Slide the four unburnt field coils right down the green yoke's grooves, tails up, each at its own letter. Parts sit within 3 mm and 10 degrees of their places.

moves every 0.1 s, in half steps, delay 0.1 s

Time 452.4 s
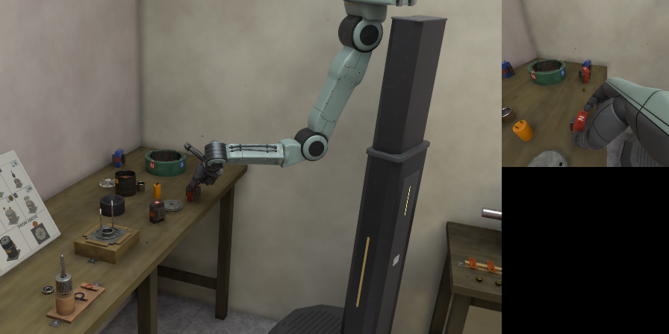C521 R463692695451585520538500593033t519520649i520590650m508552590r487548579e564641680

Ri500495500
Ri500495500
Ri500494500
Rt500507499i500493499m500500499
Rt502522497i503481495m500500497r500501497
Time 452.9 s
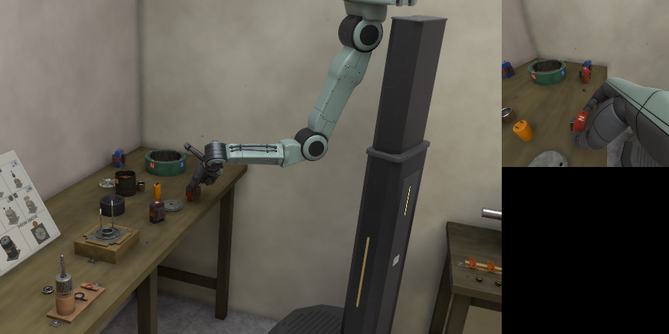C521 R463692695451585520538500593030t519519649i520584651m508552590r487548579e564641680

Rt503534492i505469489m500499496r500500496
Rt503538490i506466487m500500496
R500496500t503539489i507464486m500500496r500500497
R500484500m500500496r500500497
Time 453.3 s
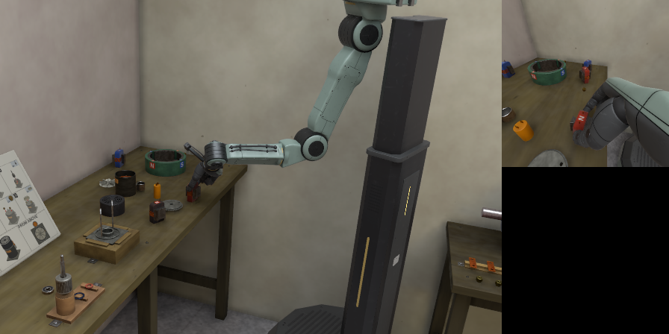C521 R463692695451585520538500593026t520522649i520582650m508552585r487548576e564641680

R500466500m500500496r500500497
R500442500m500500496r500501497
R502424500m500500496r500501497
R502406500500500502500
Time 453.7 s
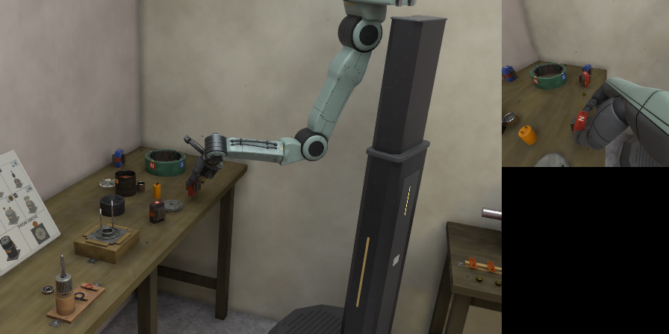C521 R463684695451585520538500593026t518522649i520582650m508552580r487549571e565641680

R502400500t506538489m500501497r500501497
R502410500
R500428500
R500452500m500501499r500502499
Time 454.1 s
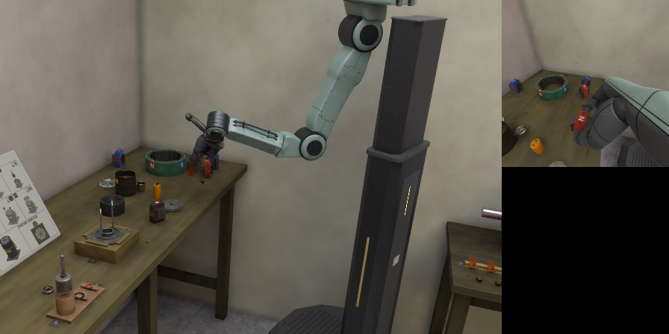C521 R463664695451585520538500593027t518522649i520582650m508553576r486550568e563640679

R500474500
hold
R502494500
R502496500
hold
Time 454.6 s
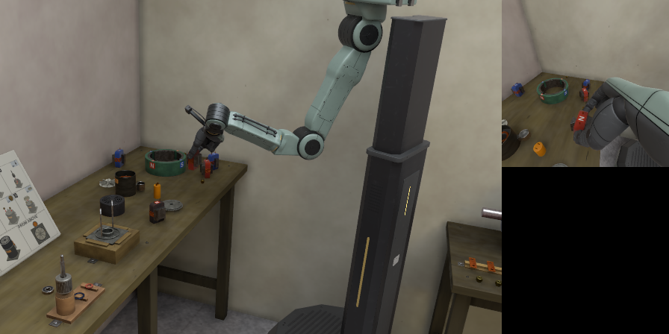C521 R463660695451585520538500593027t518522649i520582650m508554576r486552567e561639679

hold
Rt507538489 B500500503
B500500508
B500500513
